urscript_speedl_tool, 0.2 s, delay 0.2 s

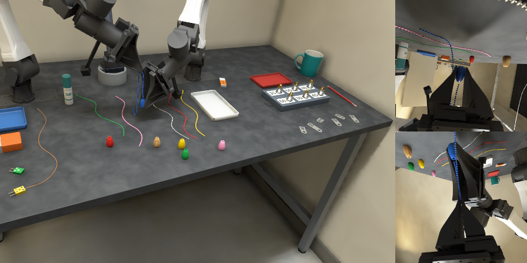R -114 407 858, 85 50 17, -20 0 98, 3. L -95 522 865, -63 52 -58, 67 0 -74, 19. Camera 582, 7 57 82, 99 -12 0

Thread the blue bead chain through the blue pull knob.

speedl(in_tool([0.011, 0.000, 0.007, 0.00, 0.00, 0.00]), a=5) # right
rq_move(245) # right
speedl(in_tool([-0.020, 0.000, -0.015, -0.02, -0.04, 0.03]), a=5) # left
rq_move(194) # left
